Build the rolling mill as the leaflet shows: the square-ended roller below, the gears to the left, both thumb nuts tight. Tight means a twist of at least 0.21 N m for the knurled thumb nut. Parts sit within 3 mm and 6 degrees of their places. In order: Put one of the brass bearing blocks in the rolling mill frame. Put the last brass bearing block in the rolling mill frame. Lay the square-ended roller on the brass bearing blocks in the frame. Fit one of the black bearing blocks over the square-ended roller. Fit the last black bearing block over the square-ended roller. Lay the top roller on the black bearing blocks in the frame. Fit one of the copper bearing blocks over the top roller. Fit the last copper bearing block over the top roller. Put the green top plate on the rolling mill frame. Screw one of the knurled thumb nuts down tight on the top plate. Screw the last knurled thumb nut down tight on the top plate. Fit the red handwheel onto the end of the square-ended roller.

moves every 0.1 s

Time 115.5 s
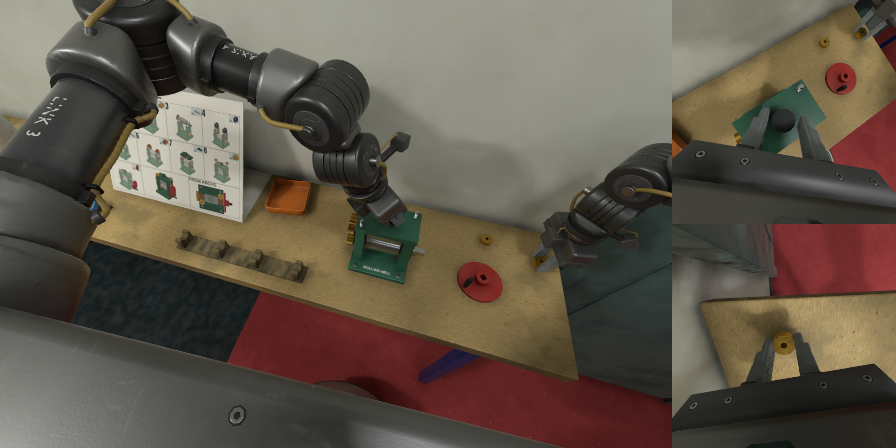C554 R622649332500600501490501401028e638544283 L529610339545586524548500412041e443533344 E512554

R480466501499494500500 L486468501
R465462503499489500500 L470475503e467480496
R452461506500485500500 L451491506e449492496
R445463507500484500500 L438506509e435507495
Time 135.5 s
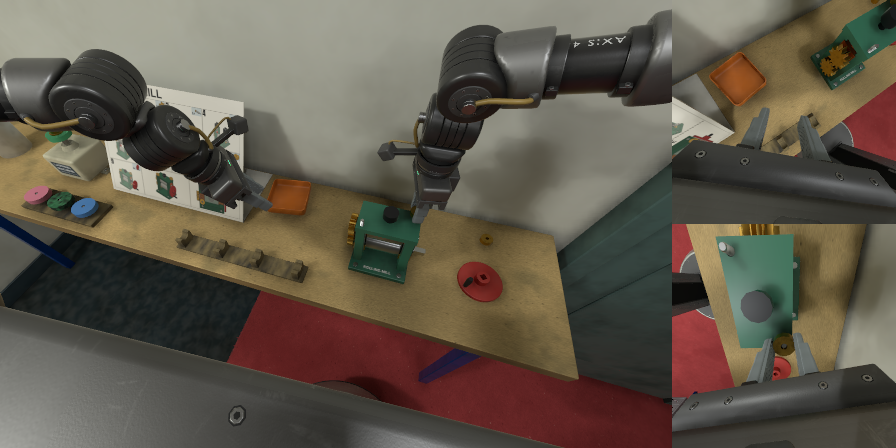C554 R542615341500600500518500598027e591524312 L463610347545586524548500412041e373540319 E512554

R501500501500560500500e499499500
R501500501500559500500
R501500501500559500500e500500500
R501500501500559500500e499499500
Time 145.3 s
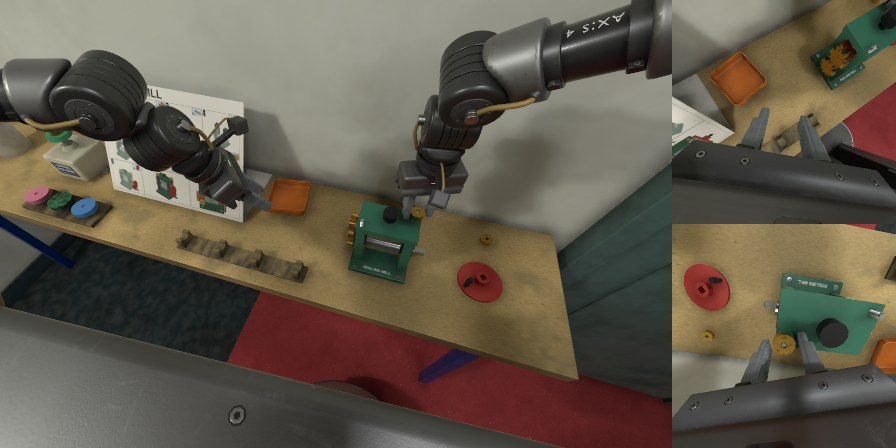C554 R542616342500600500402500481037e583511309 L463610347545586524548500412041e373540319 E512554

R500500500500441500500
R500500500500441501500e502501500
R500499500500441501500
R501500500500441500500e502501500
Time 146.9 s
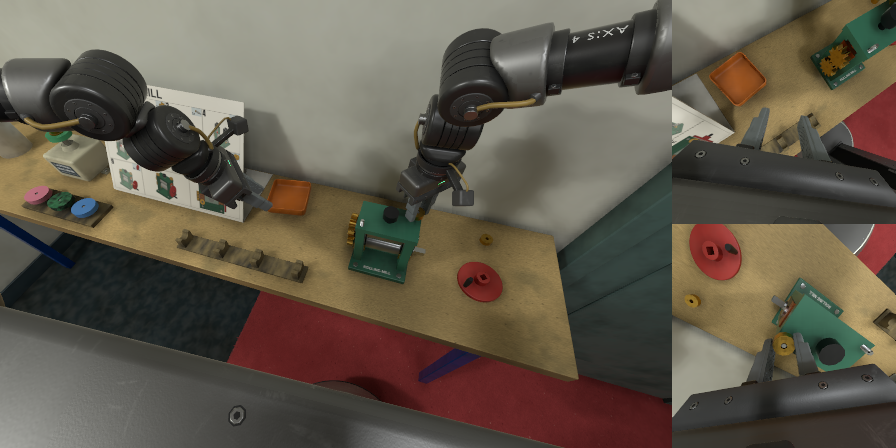C554 R542616341500600500408500460027e588518310 L463610347545586524548500412041e373540319 E512554

R501500501500562500500
R501500501500562500500
R501500501500562500500
R501500501500561500500e502510502
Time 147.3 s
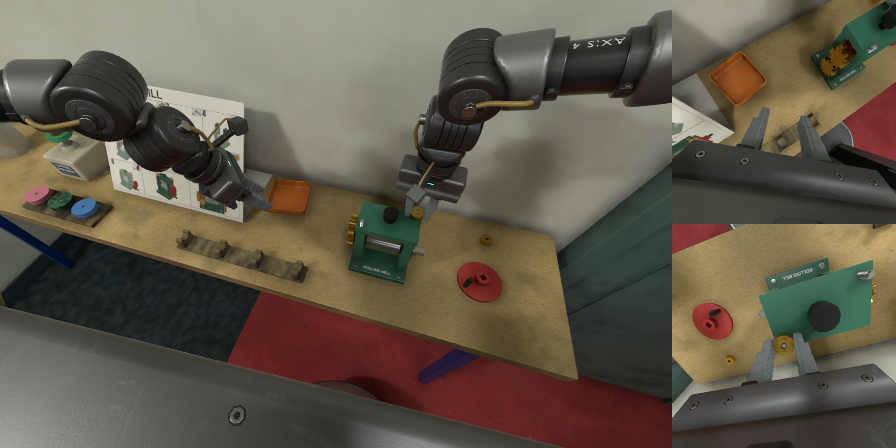C554 R542616341500600500410500544027e591523311 L463610347545586524548500412041e373540319 E512554

R501500501500562500500e500505501
R501500501500561500500e499500500
R501500501500561500500
R501500501500561500500e498498500
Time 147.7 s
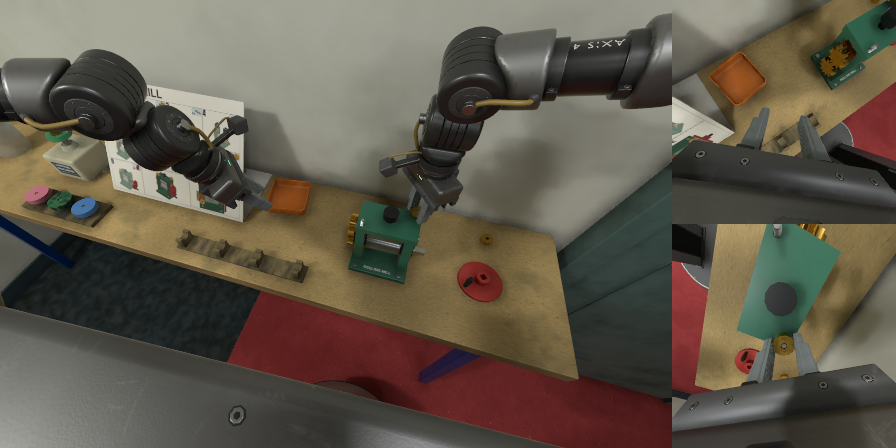C554 R542616341500600500475500597027e591524312 L463610347545586524548500412041e373539319 E512554

R501500501500561500500
R501500501500560500500e499499500
R501500501499561500500e499499500
R501500501499561500500e500499500
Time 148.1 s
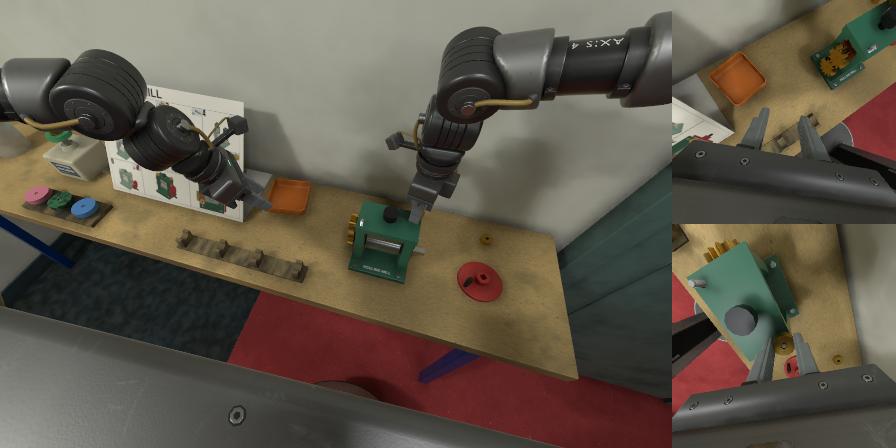C554 R542616341500600500556500583029e591524312 L463610347545586524548500412041e373540319 E512554

R500500501500562500500e500499500
R501500501500549500500
R501500501500527500500
hold
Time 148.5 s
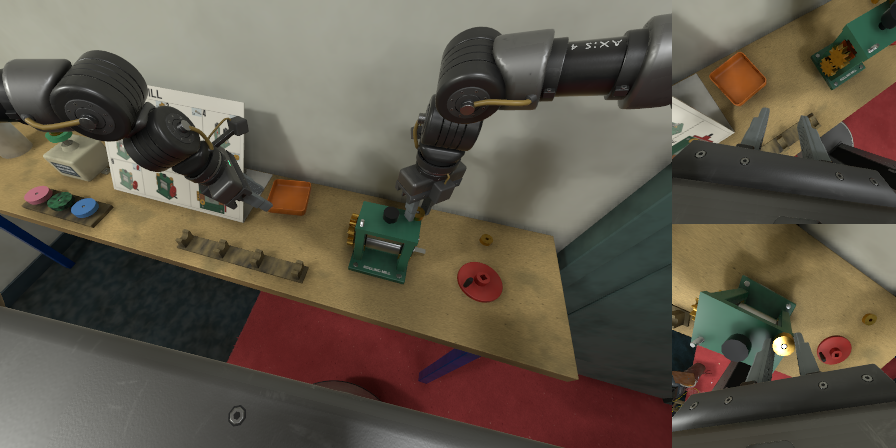C554 R542616342500600500591500541028e591525312 L463610347545586524548500412041e373540319 E512554

hold
hold
R501500500500499500510
hold
hold
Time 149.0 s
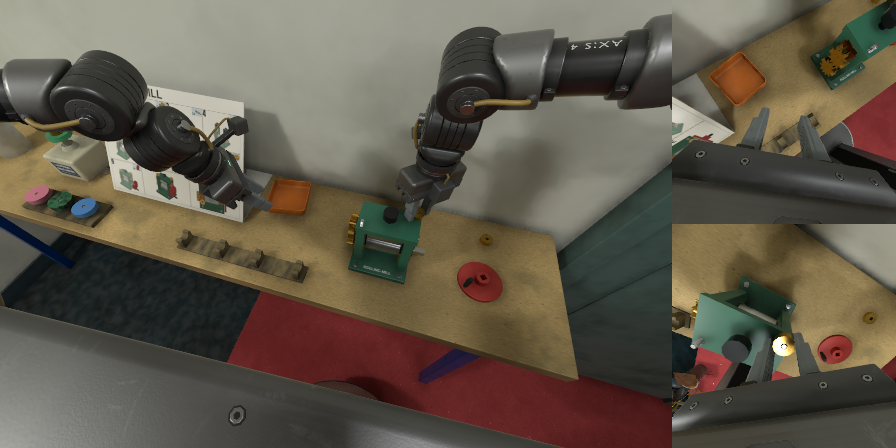C554 R542616342500600500592500540034e591525312 L463610347545586524548500412041e373540319 E512554

hold
R500494500500500500500
R500483500
R500474500500496500500
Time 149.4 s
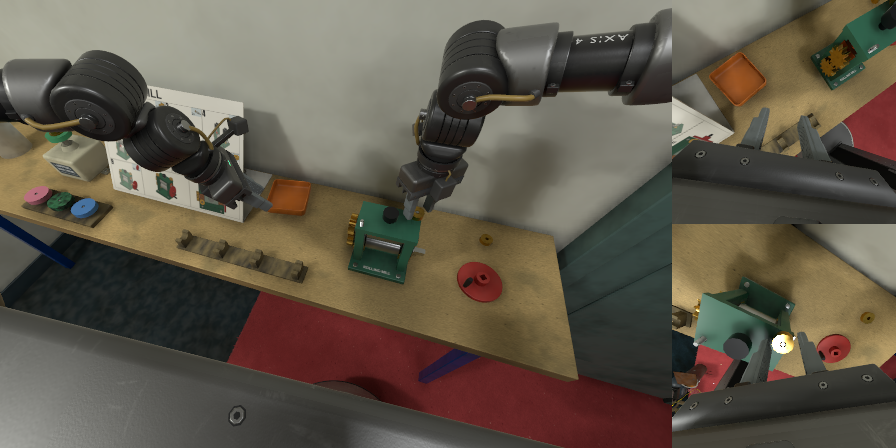C554 R542613342500600500592500540038e591523311 L463610347545586524548500412041e373540319 E512554

R501470500500488500500e499475492
R502476499500478500500
R503488500500468500500
R505499500500461500500
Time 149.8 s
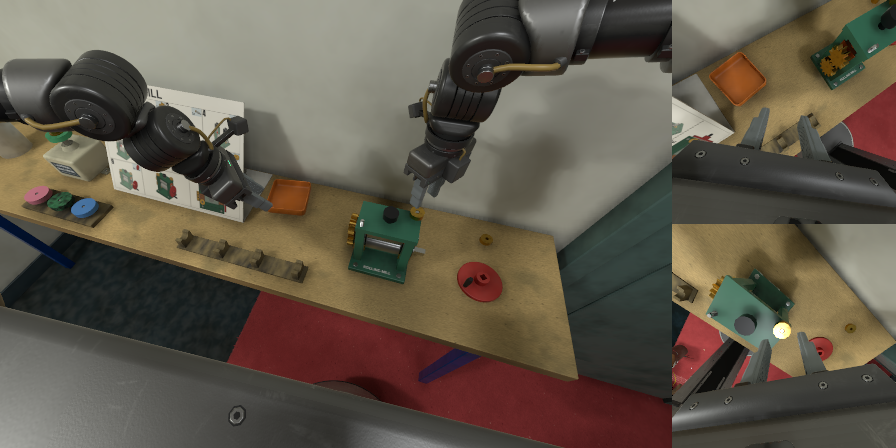C554 R543604342500600500576500565038e591515309 L463610347545586524548500412041e373540319 E512554

R505503501500459500500
R505502501500459500500e498492497
R504502501500458500500e497490497
R504502500500459500500
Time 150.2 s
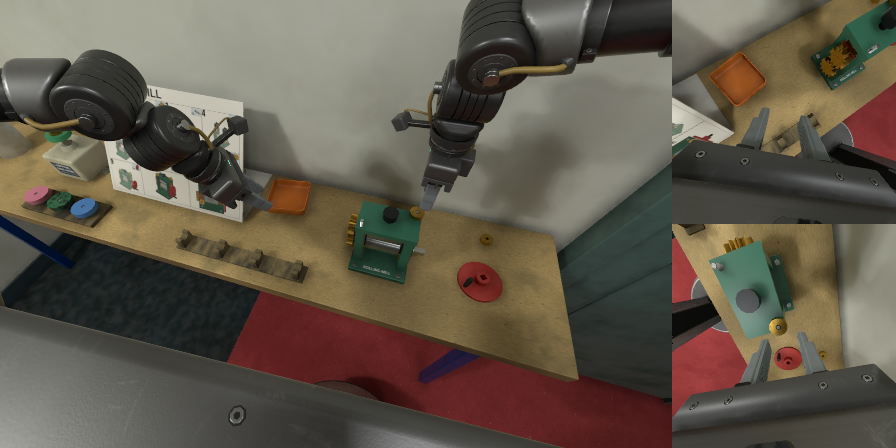C554 R545605342500600500527500596038e591512307 L463610347545586524548500412041e373540319 E512554

R505502500500459500500
R505502500500459500500
R505502501500458500500
R504502501500458500500e497492497
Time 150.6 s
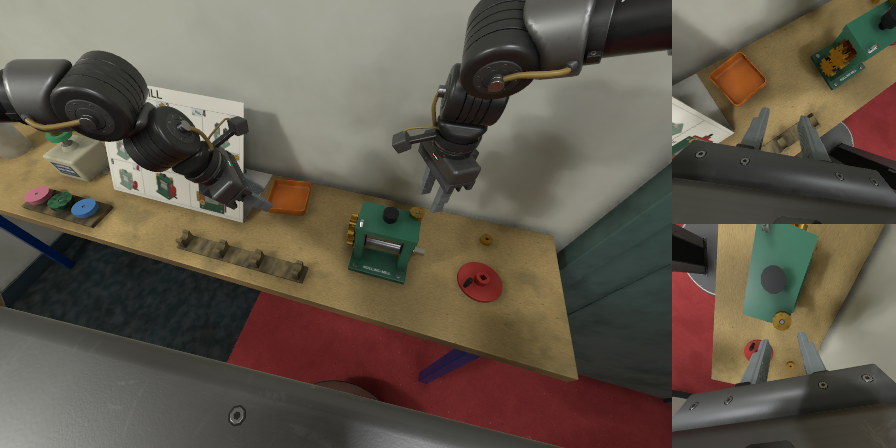C554 R547606342500600500468500595038e591510306 L463610347545586524548500412041e373540319 E512554

R504501501500459500500e497491496
R504501500501459500500e498492496
R505502500500459500500e499493497
R505502500500458500500e499493497
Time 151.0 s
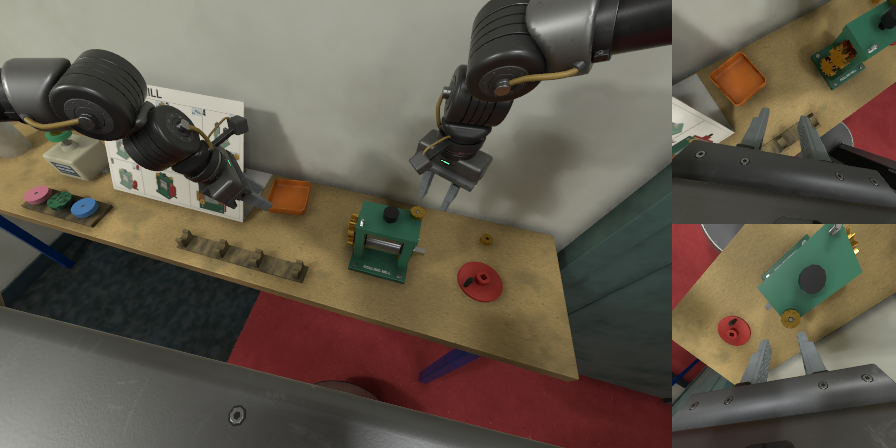C554 R549606343500600500420500560038e590506305 L463610347545586524548500412041e373539319 E512554

R505502500500459500500
R504502500500459500500e503502500
R504502501500459500500
R505502501500459500500e506504500
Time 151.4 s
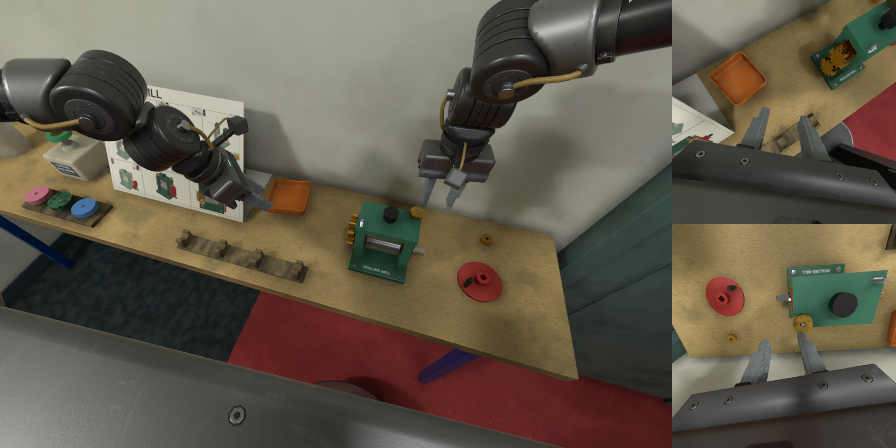C554 R551607343500600500400500505038e590506305 L463610347545586524548500412041e373540319 E512554

R505502501500459500500e505503500
R505502500500459500500
R505502500500459500500e504502500
R504502500500458500500e505503500
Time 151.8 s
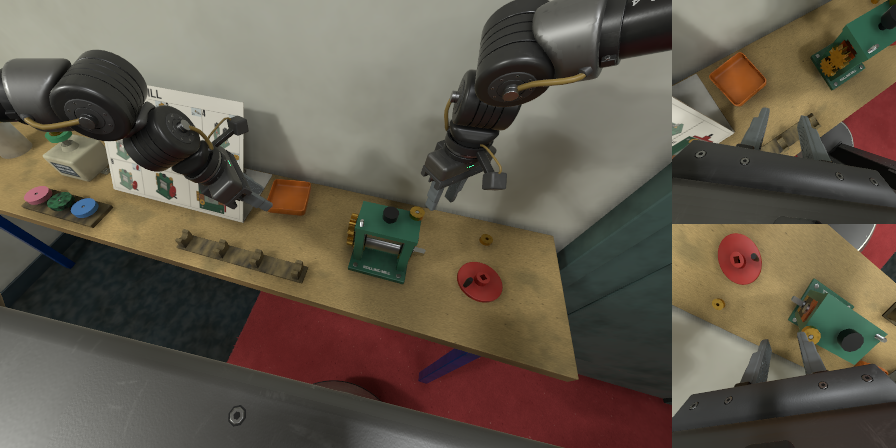C554 R553608343500600500415500448038e591507305 L463610347545586524548500412041e373540319 E512554

R504502501500459500500e505504500
R504502501500458500500e505503500
R504502500500459500500
R510505501500459500500e508504499
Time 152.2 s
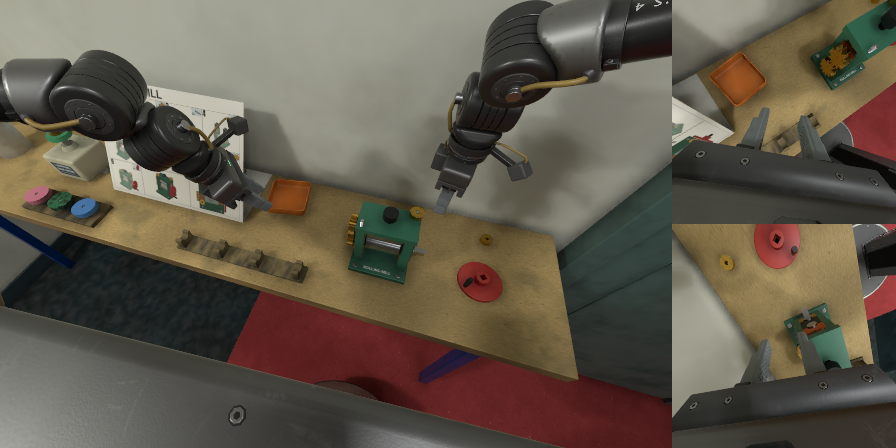C554 R554609343500600500458500409038e593508305 L463610347545586524548500412041e373540319 E512554

R520509503500460500500e517512499
R535516505500467500504e528520498
R549523507500480500500e537528496
R558528508500491500506e540532493
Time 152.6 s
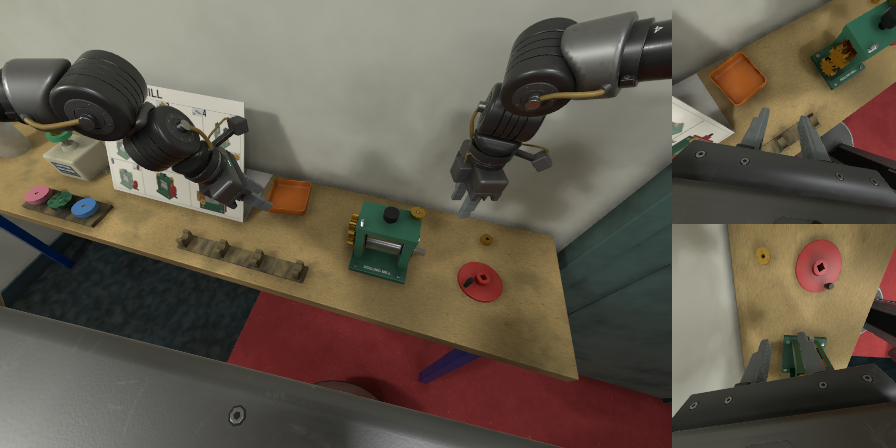C554 R568615345500600500503500400041e604516304 L463610347545586524548500412041e373540319 E512554

R559528508e538533491
R552527507e529528492
R543527505e524529493
R532528504e516527496
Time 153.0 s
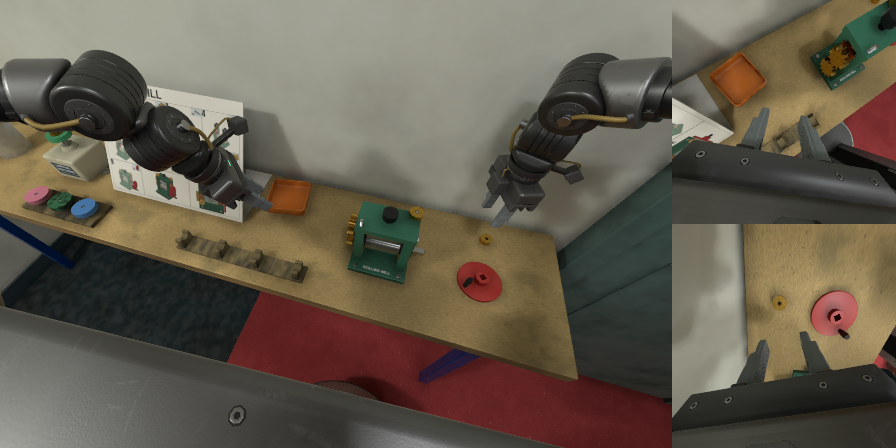C554 R589627348500600500505500400044e616529301 L463610347545586524548500412041e373540319 E512554

R522528503
R513529502500500500503
R506530501
R502527500
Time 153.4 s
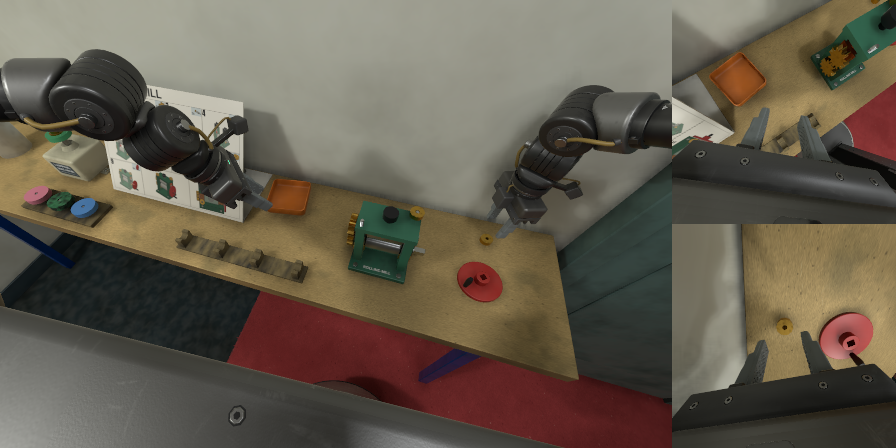C554 R596639349499600500505500400047e618538301 L463610347545586524548500412041e373539319 E512554

R500520500
R500512500
hold
hold
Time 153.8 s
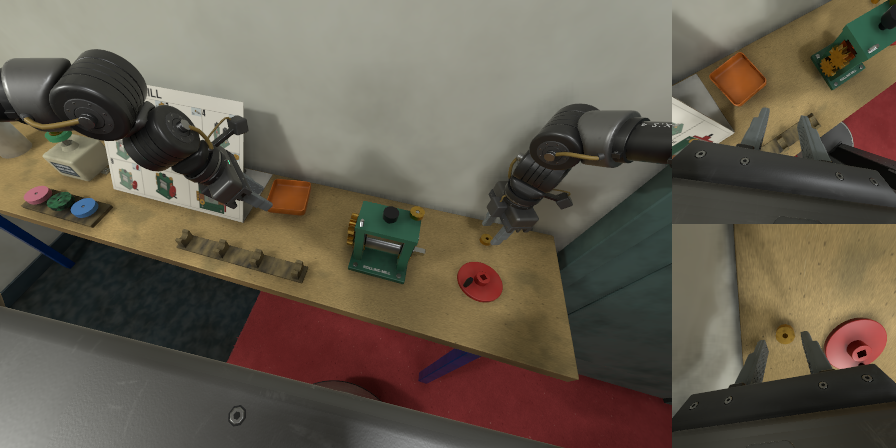C554 R596645349500600500505500400047e618542302 L463610347545586524548500412041e373539319 E512554

hold
R500500500
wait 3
R500508499
R500515498
